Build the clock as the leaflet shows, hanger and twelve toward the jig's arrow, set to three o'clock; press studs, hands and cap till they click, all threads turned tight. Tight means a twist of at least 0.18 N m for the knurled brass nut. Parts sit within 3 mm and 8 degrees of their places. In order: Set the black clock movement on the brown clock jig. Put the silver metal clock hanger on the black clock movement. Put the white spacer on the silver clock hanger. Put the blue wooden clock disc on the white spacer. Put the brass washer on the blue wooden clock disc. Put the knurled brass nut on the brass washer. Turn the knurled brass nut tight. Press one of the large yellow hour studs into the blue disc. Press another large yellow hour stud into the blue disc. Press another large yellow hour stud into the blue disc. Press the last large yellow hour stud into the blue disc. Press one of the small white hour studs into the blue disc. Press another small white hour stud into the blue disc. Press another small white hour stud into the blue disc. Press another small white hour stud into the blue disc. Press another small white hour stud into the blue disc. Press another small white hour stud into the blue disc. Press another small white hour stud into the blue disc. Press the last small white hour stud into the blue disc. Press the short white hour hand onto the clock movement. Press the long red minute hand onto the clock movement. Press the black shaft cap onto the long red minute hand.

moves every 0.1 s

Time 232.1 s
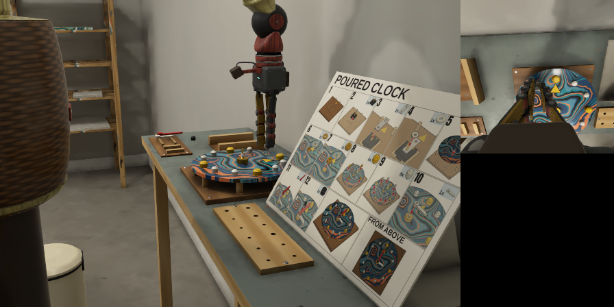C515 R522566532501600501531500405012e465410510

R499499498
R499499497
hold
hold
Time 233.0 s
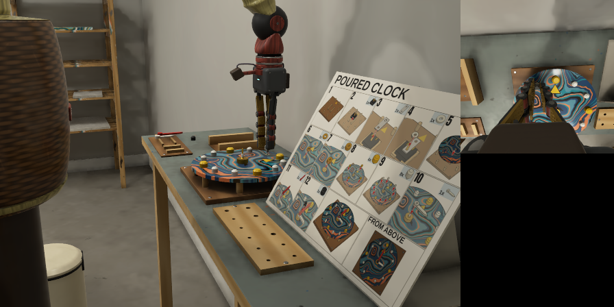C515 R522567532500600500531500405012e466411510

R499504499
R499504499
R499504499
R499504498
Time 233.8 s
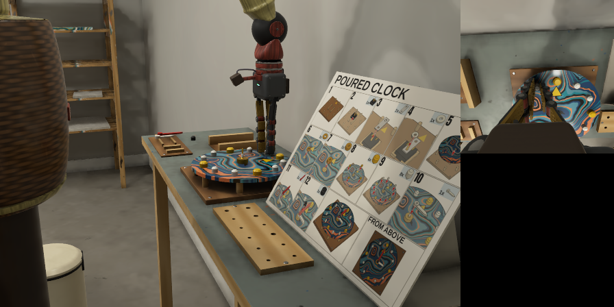C515 R522570532501600500531500405012e467414510

R500511499
R500499499
hold
hold
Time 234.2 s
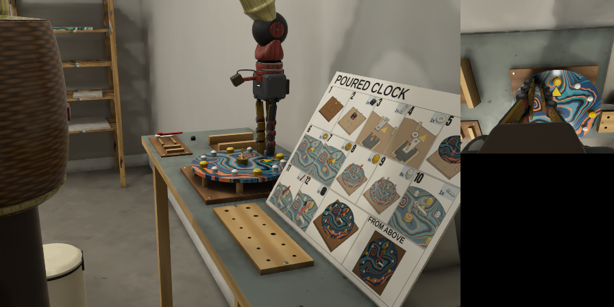C515 R522570532500600500531500405011e467414510

hold
hold
hold
R500498499500500500511
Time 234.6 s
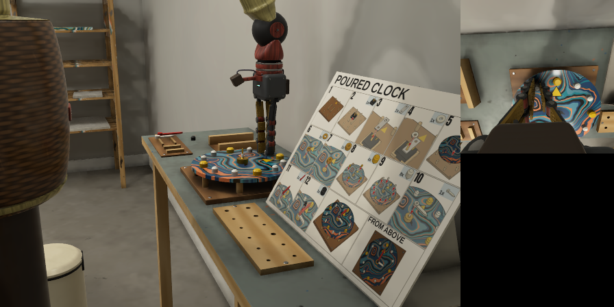C515 R522570532500600500531500405011e467414510

hold
hold
hold
hold
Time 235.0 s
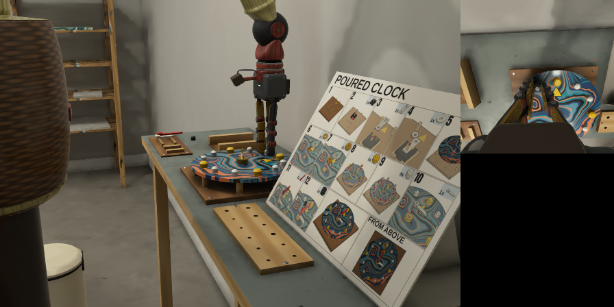C515 R522570532500600500531500405020e467414510

hold
R498495499
R497488500
R494481504
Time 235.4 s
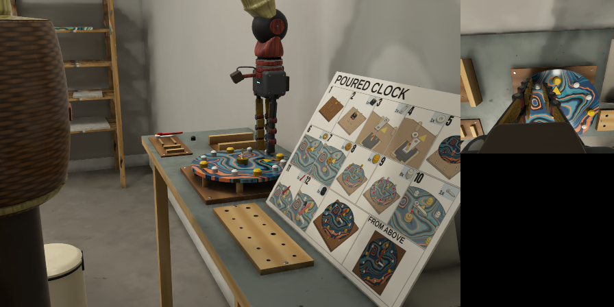C515 R522568532500600500531500405023e466412510

R485478512
R475481522500500500503
R466488532
R461495537
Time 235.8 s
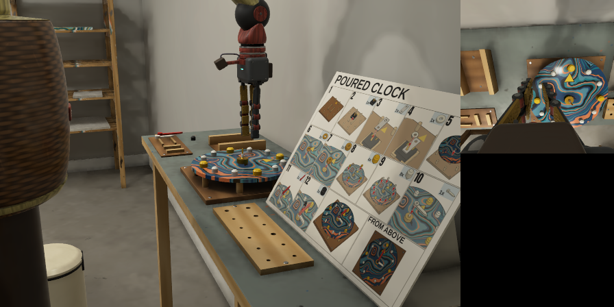C515 R511562543501600500531500405023e460405516

R459501539500499500500
R459502539
R459502538
R459502538
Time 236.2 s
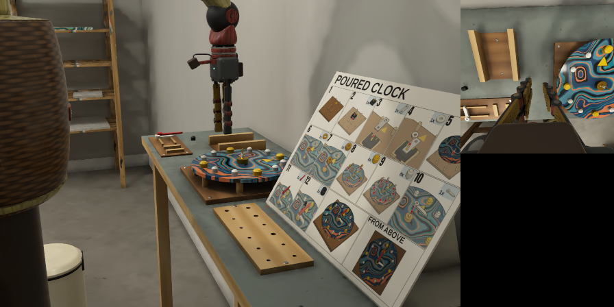C515 R494563560502600500532499405026e451403527

R459503538
R459503538
R459502538501499501500
R459502538
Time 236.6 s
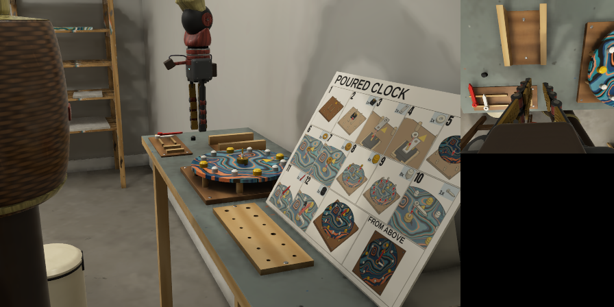C515 R476565576501600500533499405026e441403539

R459502539
R459503539
R459503538
R460502537500499500500
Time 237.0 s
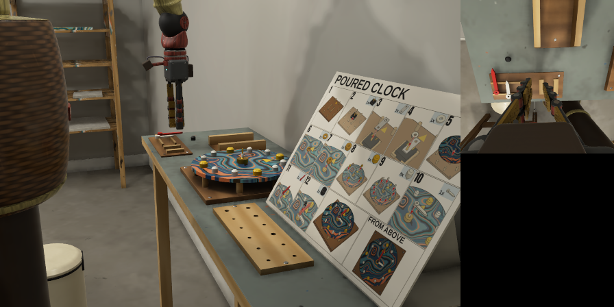C515 R459567593501600500533499405026e430405550

R463502536
R467503532
R473504525
R479503519
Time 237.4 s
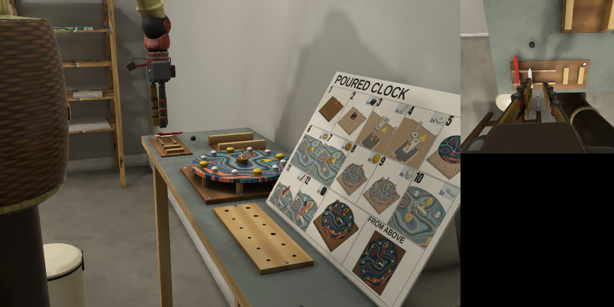C515 R446569606501600499533499406026e421408558

R486505511
R492505506
R497502502
hold
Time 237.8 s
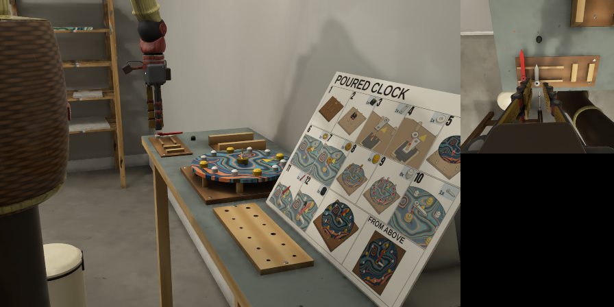C515 R443571608501600500533499406026e418411561

R499498499
hold
R499501499
R499509499501501500500
R499516498501502500500
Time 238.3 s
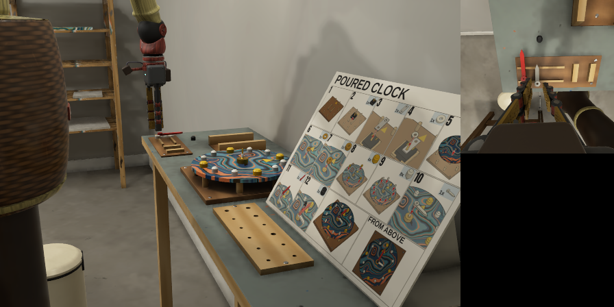C515 R443573609501600500533500406026e418412561

R500515498
R500510499500501500475
R500504499
hold
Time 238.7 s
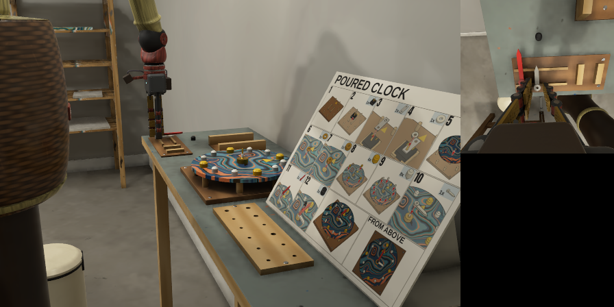C515 R443578608500600500531500405026e419417563

R499498499501500500500
hold
hold
hold
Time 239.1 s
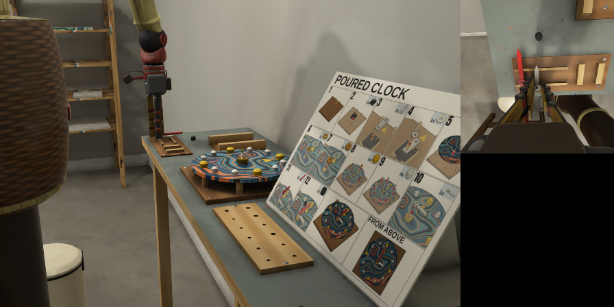C515 R443578608500600501531500405015e419417562

hold
R500496498
R501489496500501500500
R504483491500504500500
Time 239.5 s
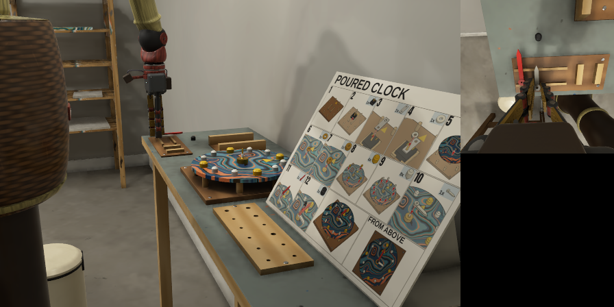C515 R443577608500600501531500405014e419416562

R510481481500508500500
R517483472500513500500
R522486465500516500500
R525488461499518500500
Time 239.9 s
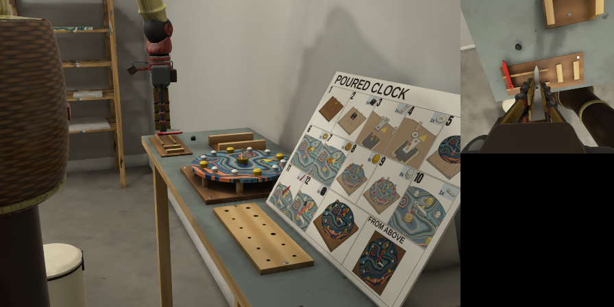C515 R448571600501600501517501402014e424408555

R525491459499519500500
R525491459500519500500
R525491459500519500500
R526491459499519500500
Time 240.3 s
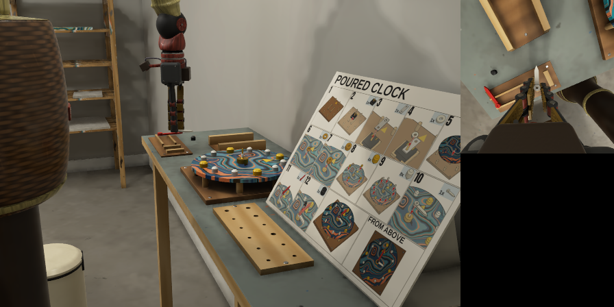C515 R461567581500600501487501401014e432403545

R525492459499519500500
R525492459499519500500
R525491460499519499500
R525491459499519499500
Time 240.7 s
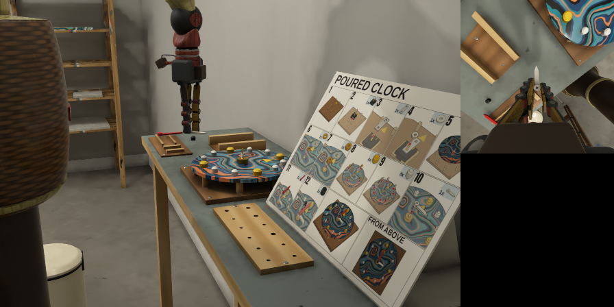C515 R471565567500600501463501407014e440400535

R525491459500519500500
R526491459500519500500
R526491459499519500500
R526491459499519499500
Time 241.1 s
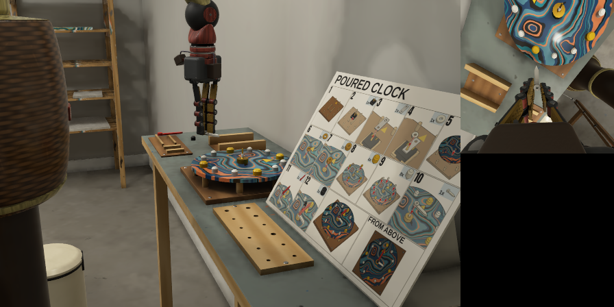C515 R482562550500600501439501421014e447397523

R526491459499519499500
R525492459499519500500
R525492460499519500500
R525492461500518500500
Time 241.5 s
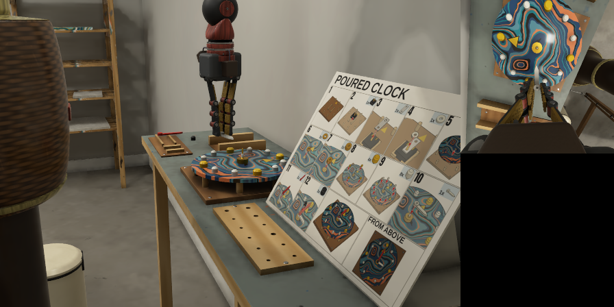C515 R493559533500600501419500441014e453395511

R523493463500517500500
R520495467499515500500
R516497473499513499500
R513499479499510499500
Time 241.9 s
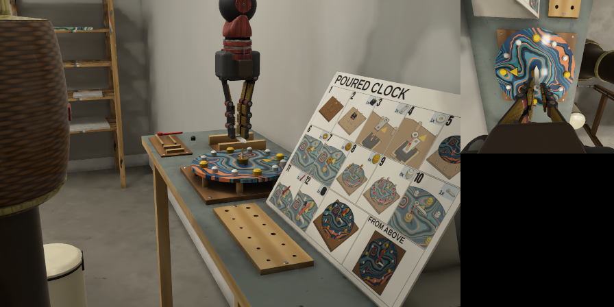C515 R503557519500600501408500461014e457395502

R508503487500506499500
R504505493
R500504497
R499500499500500500500
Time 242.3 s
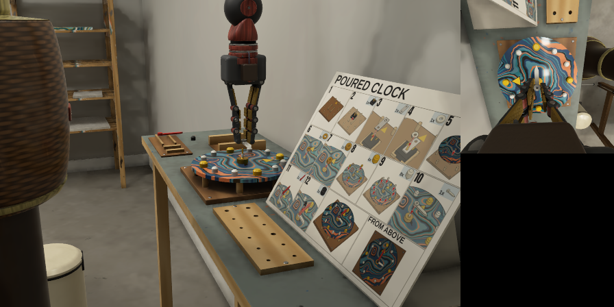C515 R506559514501600501405501469014e459397500

hold
hold
R499499499
R499501499
R498503500499499500500
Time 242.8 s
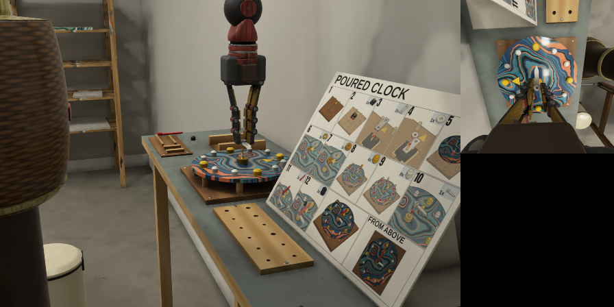C515 R506559514500600501405501469014e459397500

R498504500
R499503500
R500503499
R500504499
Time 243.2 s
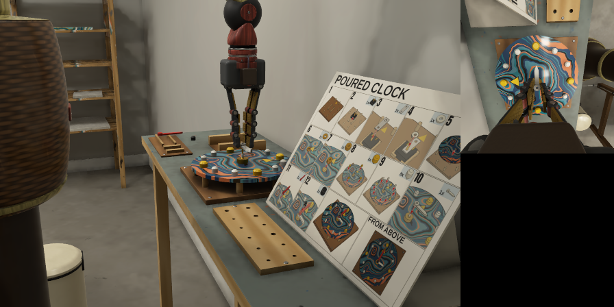C515 R506561515500600500405500468014e460399501

R499504499
R499504499
R499504499
R499504499
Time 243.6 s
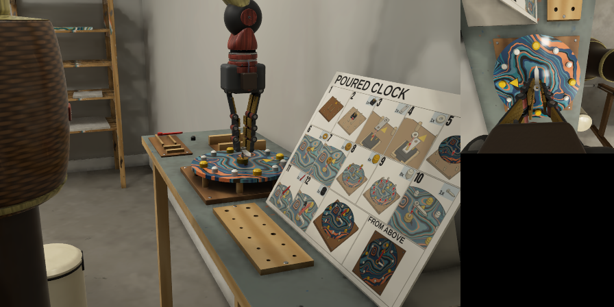C515 R506564515500600500405500468014e461401501

R499503499
R499503499
R499504499
R499505499
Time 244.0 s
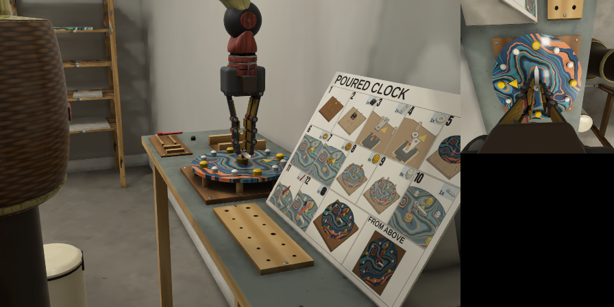C515 R506565515500600500405500468014e462402501

R499508499
R499510499
R499512498
R500498499
